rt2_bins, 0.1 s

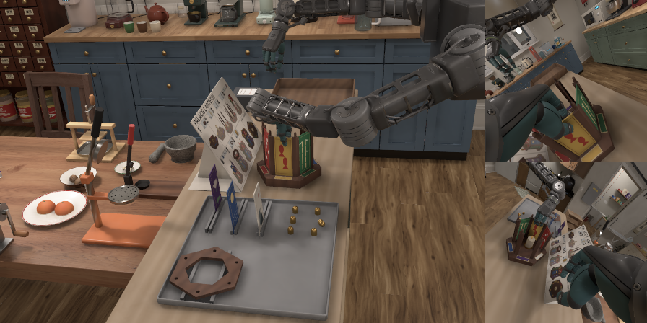R 574 -410 295, 0 0 -100, 50 87 0, 28, tips 15 26 124, 24 68 125, 6 69 125, -10 41 66. L 527 -36 168, -8 -8 -99, 31 95 -10, 0, tips 15 -38 124, 21 -53 126, 4 -52 125, -13 -49 122. Base. Camera 435 1578 988, 13 -87 -48, -99 -11 -7

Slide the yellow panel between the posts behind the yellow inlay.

0 128 128 128 128 128 128 183 128 128 128 128 128 128 128 128 128 128 128 128 128 128 128 128 128 128 239 128 130 128 128 126 128 128 126 128 128 126 128 128 128 128
